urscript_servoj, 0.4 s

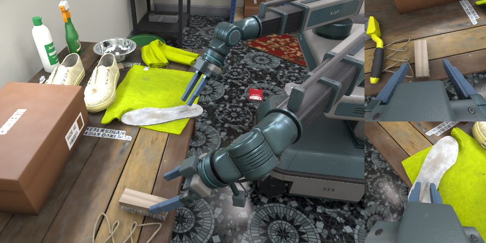R joints -40 70 74 4 -50 -6, 576 287 51, 45 45 -77, 70 -71 0, 20. L joints 55 93 133 42 -71 -70, 578 661 65, 70 -9 -71, -13 -99 0, 80. Torso joints 216. Camera 476 1031 584, 12 -76 -64, -99 -16 0
servoj([-0.6955, 0.070, 0.074, 0.0741, -0.8788, -0.1086]) # right
rq_move(190) # right
servoj([0.9582, 0.093, 0.133, 0.7254, -1.2347, -1.2159]) # left
rq_move(0) # left
set_torso([0.216])

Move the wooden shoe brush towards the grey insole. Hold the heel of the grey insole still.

servoj([-0.6950, 0.070, 0.073, 0.0748, -0.8767, -0.1095]) # right
servoj([0.9603, 0.093, 0.132, 0.7302, -1.2341, -1.2190]) # left
set_torso([0.211])
